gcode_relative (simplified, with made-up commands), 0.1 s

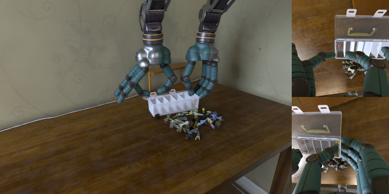R 886 -213 81, 3 14 -99, -22 -96 -14, 8, tips 0 -22 232, 37 15 235, 0 15 235, -37 15 235. L 929 4 97, 7 -2 -100, -22 -98 0, 34, tips 0 33 208, 37 -164 207, 0 -30 210, -37 -164 207. Camera 224 411 425, 82 -42 -38, -48 -88 -5

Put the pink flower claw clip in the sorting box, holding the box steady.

T1 G91 G1 X-0.7 Y0.5 Z11.6 A0.0 B0.0 C0.0 S13.1
T1 M100 (index) 0.0 2.7 0.0
T1 M100 (middle) 0.0 2.7 0.0
T1 M100 (ring) 0.0 2.7 0.0
T2 G91 G1 X-0.3 Y-0.6 Z7.7 A0.0 B0.0 C0.0 S34.2
